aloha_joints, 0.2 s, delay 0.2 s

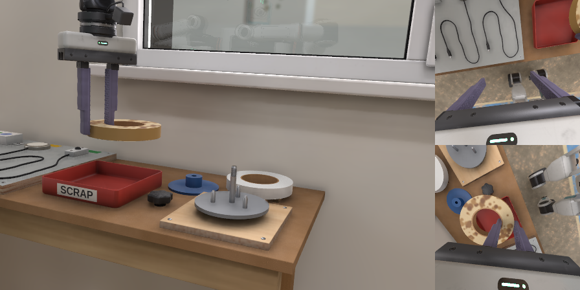R joints 100 21 -96 95 -80 87 16, 443 -53 136, -1 0 -100, -84 54 1, 33. L joints 93 50 -76 127 -79 102 -102, 341 185 181, 0 0 -100, 0 -100 0, 128. Torso joints 315. Base. Camera -161 -528 253, 92 36 -18, 37 -93 6
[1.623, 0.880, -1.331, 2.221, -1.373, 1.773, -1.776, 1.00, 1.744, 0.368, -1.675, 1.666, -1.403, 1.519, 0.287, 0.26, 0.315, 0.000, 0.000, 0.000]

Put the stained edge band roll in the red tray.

[1.623, 0.881, -1.331, 2.223, -1.372, 1.772, -1.776, 1.00, 1.659, 0.207, -1.726, 1.544, -1.480, 1.433, 0.472, 0.18, 0.316, 0.000, 0.000, 0.000]
